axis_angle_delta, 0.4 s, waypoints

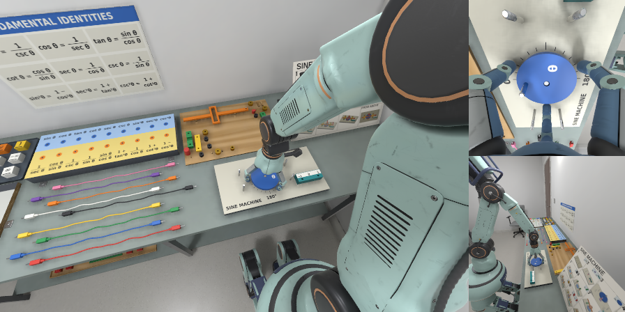R 319 15 37, 0 -1 -100, -86 51 0, 107, tips 0 -62 147, 53 30 147, -54 31 147. Base. Camera 45 193 635, 53 -13 -84, -24 -97 0

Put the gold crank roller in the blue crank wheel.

position: 0.0 0.0 0.6; gripper: 11.1; thumb: 0.0 -0.2 0.0; index: 0.2 0.1 0.0; middle: -0.2 0.1 0.0
base: 0.0 0.0 0.0
